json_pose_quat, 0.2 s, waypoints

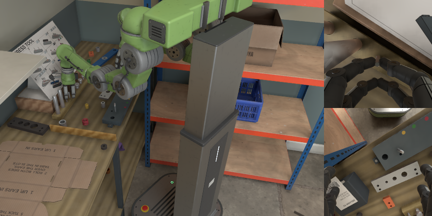R 494 -125 191, 0 0 -100, 0 100 0, 126, tips 18 -74 147, 18 74 147, -18 74 147, -18 -74 147. L 636 185 59, 5 9 -100, 87 -50 0, 3, tips 18 8 146, 18 -11 146, -18 -5 145, -18 5 145. Base. Camera -544 849 985, 50 -61 -62, -76 -65 3
{"right": {"position": [0.494, -0.125, 0.191], "rotation": [0.001, 0.000, -1.000, 0.000], "gripper": 0.126, "thumb": [0.018, -0.074, 0.147], "index": [0.018, 0.074, 0.147], "middle": [-0.018, 0.074, 0.147], "ring": [-0.018, -0.074, 0.147]}, "left": {"position": [0.636, 0.185, 0.059], "rotation": [0.025, -0.864, -0.502, -0.043], "gripper": 0.003, "thumb": [0.018, 0.008, 0.146], "index": [0.018, -0.011, 0.146], "middle": [-0.018, -0.005, 0.145], "ring": [-0.018, 0.005, 0.145]}, "base": [0.000, 0.000, 0.000]}

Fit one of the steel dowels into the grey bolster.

{"left": {"position": [0.635, 0.184, 0.065], "gripper": 0.000, "thumb": [0.018, -0.003, 0.140], "index": [0.018, 0.006, 0.138], "middle": [-0.018, 0.007, 0.138], "ring": [-0.018, -0.008, 0.138]}}
